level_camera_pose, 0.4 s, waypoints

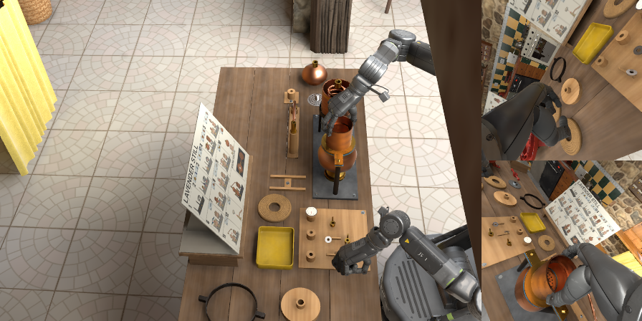R 256 1377 1341, -3 100 -2, -91 -4 -41, 79, tips 16 -2 125, 24 92 126, 6 93 125, -10 43 56, -22 42 51. L 239 1492 854, -3 94 -34, 99 0 -10, 10, tips 17 -30 106, 18 -65 108, 6 -43 74, -10 -40 66, -22 -39 60. Base. Camera 1636, -4 75 66, 100 5 0
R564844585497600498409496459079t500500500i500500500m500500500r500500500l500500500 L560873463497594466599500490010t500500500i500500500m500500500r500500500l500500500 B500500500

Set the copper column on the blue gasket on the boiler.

R564845585497600498409496459065t501537498i498479500m500481498 Lt500501500i500500501
